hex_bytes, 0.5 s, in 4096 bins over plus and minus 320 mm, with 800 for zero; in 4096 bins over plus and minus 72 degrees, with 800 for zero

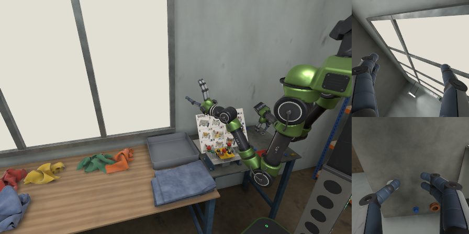R 727 855 1401, -3 100 -1, -96 -4 -27, 42, tips 0 -30 146, 12 29 146, -12 29 147. L 100 352 1017, -58 -62 53, -46 79 41, 126, tips 0 75 145, 12 -74 147, -12 -74 147. Base. Camera 924, 0 45 89, 100 1 0

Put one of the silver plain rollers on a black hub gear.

7FF7FC802800800800A9A8008008008008008008008008008047FD7FF8008008000008008008008008008008008008008516437FD
